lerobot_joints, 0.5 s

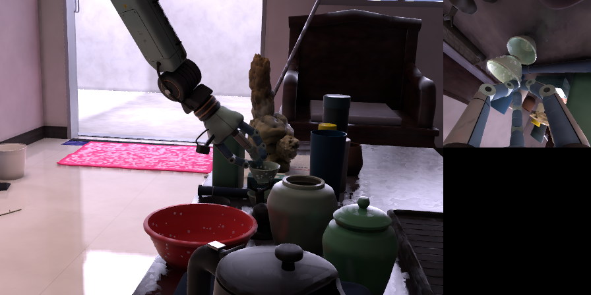R joints -70 77 67 50 -22 -153, 224 712 110, 39 58 -71, -91 36 -20, 9, tips 0 -6 145, 6 7 146, -20 12 147. Torso joints 163. Camera 1112 -51 408, -78 58 -22, 59 81 3
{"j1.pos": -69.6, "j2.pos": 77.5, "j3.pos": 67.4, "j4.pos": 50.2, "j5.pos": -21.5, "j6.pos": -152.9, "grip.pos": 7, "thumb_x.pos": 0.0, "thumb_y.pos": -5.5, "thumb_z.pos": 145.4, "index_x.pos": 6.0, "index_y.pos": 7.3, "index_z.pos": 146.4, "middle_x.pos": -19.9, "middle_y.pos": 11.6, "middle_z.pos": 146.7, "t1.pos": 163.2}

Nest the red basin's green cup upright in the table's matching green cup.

{"j1.pos": -70.1, "j2.pos": 82.7, "j3.pos": 60.6, "j4.pos": 61.6, "j5.pos": -21.7, "j6.pos": -165.8, "grip.pos": 0, "thumb_x.pos": 0.0, "thumb_y.pos": 1.2, "thumb_z.pos": 141.5, "index_x.pos": -1.7, "index_y.pos": -1.3, "index_z.pos": 140.8, "middle_x.pos": -19.9, "middle_y.pos": 11.1, "middle_z.pos": 146.9, "t1.pos": 163.2}
